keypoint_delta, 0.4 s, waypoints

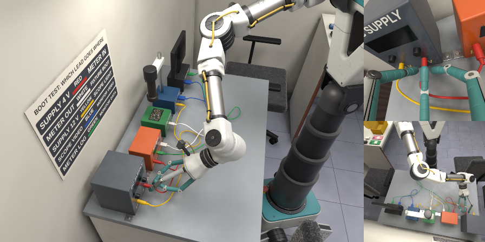R -85 798 471, -77 63 -10, 49 69 53, 28, tips 0 -20 200, 18 10 199, 18 -10 179. Base. Camera 1635, 0 71 70, 100 0 0

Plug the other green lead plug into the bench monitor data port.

R500500500513519515486481485t500521496i479488494m500500500 B500500500
